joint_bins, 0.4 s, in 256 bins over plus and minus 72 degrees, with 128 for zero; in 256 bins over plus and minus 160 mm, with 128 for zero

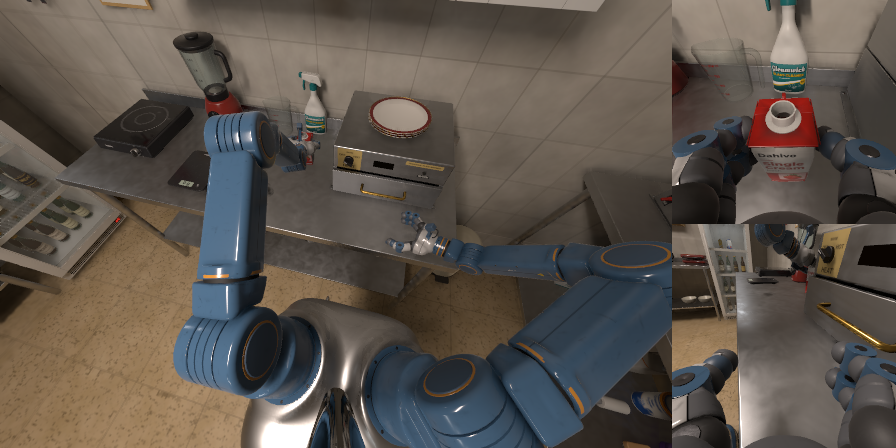R joints 43 61 18 110 66 47 -80, 457 -98 88, 33 92 -21, 94 -34 0, 85, tips 0 -55 116, 15 53 117, -15 53 117. L joints 6 59 -15 83 3 -31 80, 730 321 140, 89 19 -42, 21 -98 0, 48, tips 0 37 116, 15 -35 118, -16 -34 118. Torso joints 309. Camera 47 17 729, 51 13 -85, 25 -97 0

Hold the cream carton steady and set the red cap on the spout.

127 126 127 129 129 129 128 191 128 128 128 128 128 128 128 128 128 126 127 126 129 128 129 130 74 128 128 128 128 128 128 128 128 128 124
